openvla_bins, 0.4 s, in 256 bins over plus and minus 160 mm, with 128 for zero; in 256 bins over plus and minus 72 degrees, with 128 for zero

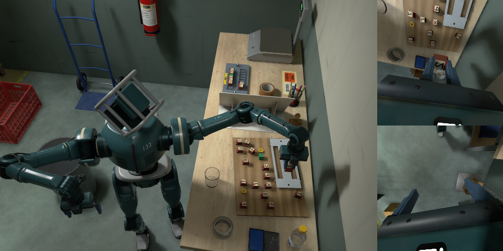R -420 352 1311, 3 65 76, 99 -11 6, 110. L 445 179 1433, 5 66 75, 99 5 -11, 25. Base. Camera 1560, -3 -65 -76

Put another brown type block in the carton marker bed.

128 128 128 128 128 128 255 128 128 128 128 128 128 0 88 144 142
